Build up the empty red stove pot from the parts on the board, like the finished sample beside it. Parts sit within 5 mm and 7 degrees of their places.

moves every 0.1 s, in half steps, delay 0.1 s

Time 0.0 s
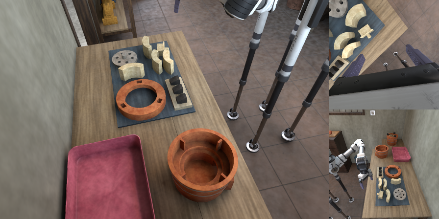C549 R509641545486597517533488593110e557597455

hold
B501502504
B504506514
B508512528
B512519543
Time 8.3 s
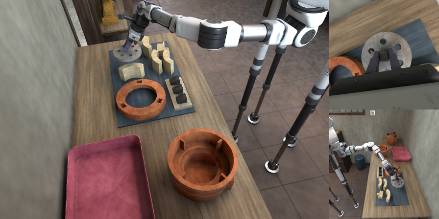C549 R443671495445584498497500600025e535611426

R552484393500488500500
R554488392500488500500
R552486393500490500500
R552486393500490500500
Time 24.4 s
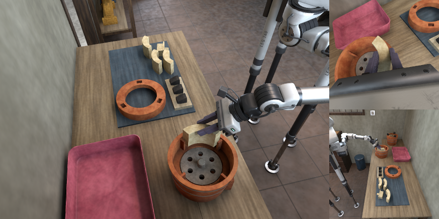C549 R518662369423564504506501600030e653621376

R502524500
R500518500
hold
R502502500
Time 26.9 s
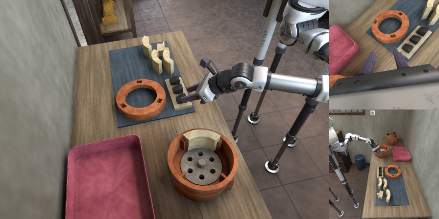C549 R508661414433565536547501588046e635622370

R478516612500532498500
R478516612500532500500
R477514610502532500500
R477514610500532500500
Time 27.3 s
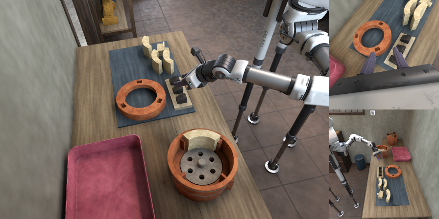C549 R503664437443565550566500575046e617624368

R477514610500530498500
R480516612500530500500
R480516612500530500500
R479516610500532500500
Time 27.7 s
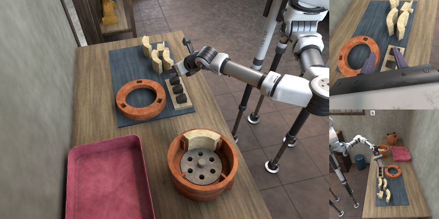C549 R498668460456566561581500559046e597627371

R479514610500532498500
R479516608500530500500
R481516608500530500500
R481518601500530500500
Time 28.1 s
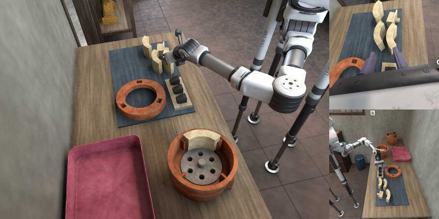C549 R494671483471566569592500539046e575631379

R483516591498526500500
R487516573498520500500
R492516551500514500500
R494512528500508500500
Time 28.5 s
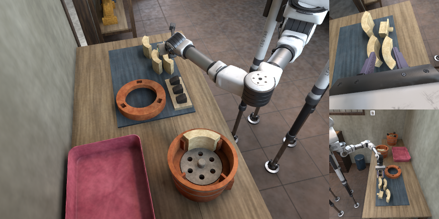C549 R491674498482567572597500524046e561634388

R497506511
hold
hold
hold
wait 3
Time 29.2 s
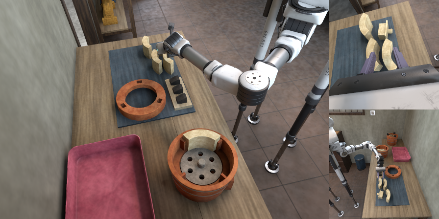C549 R490675500483567572597500523046e560635389

hold
R500514510502502500500
R498530519
R496546519500502502500
R497552513
R499546506
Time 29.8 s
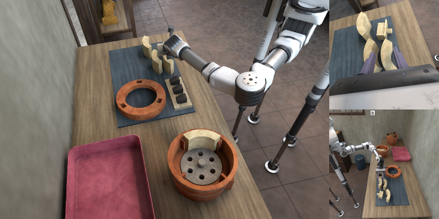C549 R490682503483566573598500522046e558639391

R500534502
R500518500
hold
hold
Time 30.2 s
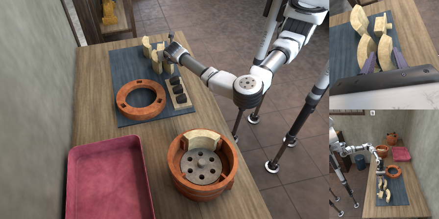C549 R490688503483566573598500522046e558642392

R500498500500502500460
R500500500500502500460
R500500500500500500460
hold
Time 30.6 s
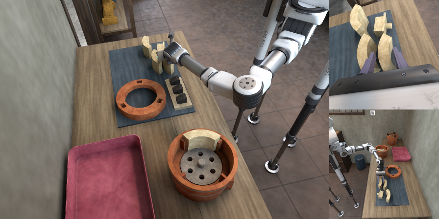C549 R490688503484566573598501521046e558642392

hold
R500500500500500500465
hold
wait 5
R500482500
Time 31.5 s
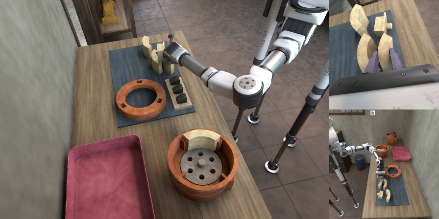C549 R490688503484566573598500522030e558642392

R500462500
R500432500500500500500
R500412498
R500396492500496500500
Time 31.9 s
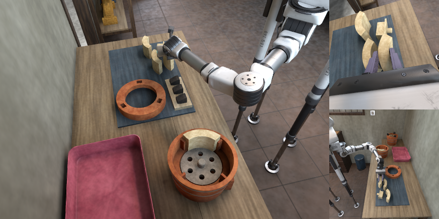C549 R490676503484567573598500521030e558635391

R502390483502490500500
R511398458502478500500
R514416431502464501500
R519438407500450502500
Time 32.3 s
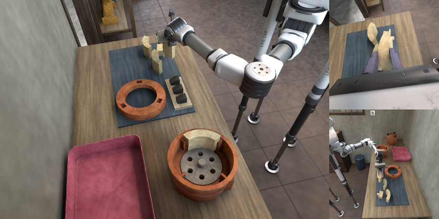C549 R492656495473566570593500536030e566621385

R522456394500444500500
R526472387500442498500
R526480385502440500500
R527486382502438500500e616444478
